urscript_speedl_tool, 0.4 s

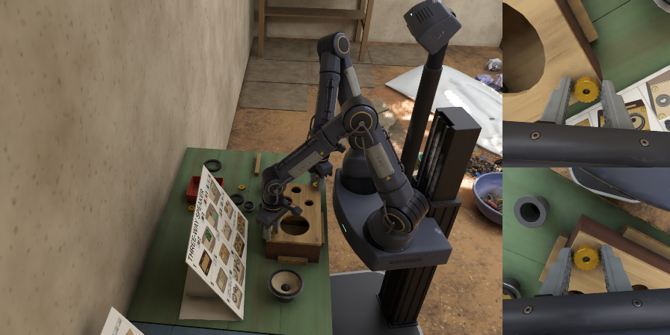R 248 1099 1308, 0 100 0, 44 0 -90, 31. L 73 1098 1058, 0 100 0, -64 0 -77, 32. Base. Camera 1209, 0 61 79, 100 -1 0

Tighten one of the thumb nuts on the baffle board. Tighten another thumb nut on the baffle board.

speedl(in_tool([0.000, 0.000, 0.002, 0.00, -0.01, 0.00]), a=5) # right
rq_move(249) # right
speedl(in_tool([-0.001, -0.001, -0.001, 0.00, 0.00, 0.00]), a=5) # left
rq_move(255) # left
set_base([0.000, 0.000, 0.000])
